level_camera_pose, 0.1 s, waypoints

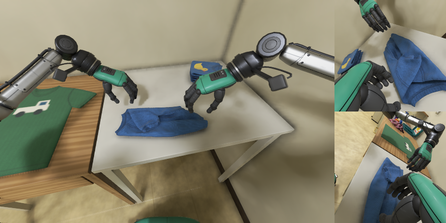R 109 300 285, -9 100 -1, -100 -9 2, 44, tips 15 17 124, 21 77 126, 4 77 125, -13 78 122, -28 79 109. L -166 332 362, 9 100 0, -100 9 -2, 42, tips 14 -18 124, 21 -75 126, 4 -75 126, -13 -76 122, -27 -78 110. Base. Head 0 34. Camera 405, 0 74 67, 100 0 0
R527575321491600499400491502044t500500500i500500500m500500500r500500500l500500500 L459583340509600500400509498042t500500500i500500500m500500500r500500500l500500500 B500500500 E500500

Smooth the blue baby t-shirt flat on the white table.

R521576320491600499400491502041t500502500i500499500m500498500r500498500l500498500 L459583341510600500400510498045t501502500i500498500m500498500r500498500 E497500
